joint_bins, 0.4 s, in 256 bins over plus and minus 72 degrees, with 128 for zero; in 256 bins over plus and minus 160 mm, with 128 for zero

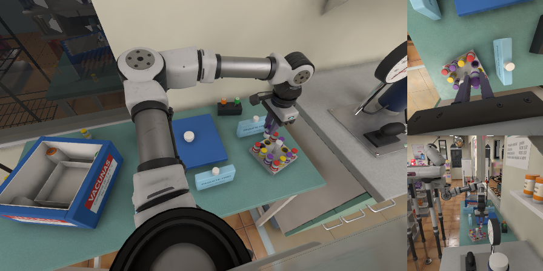R joints -7 104 92 107 76 84 -11, 567 -350 128, -1 0 -100, 100 3 -1, 20. Torso joints 613. Base. Head -16 52. Camera 242 -20 597, 59 -17 -79, -27 -96 0

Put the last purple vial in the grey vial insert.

129 122 136 129 137 123 126 28 128 128 128 128 128 128
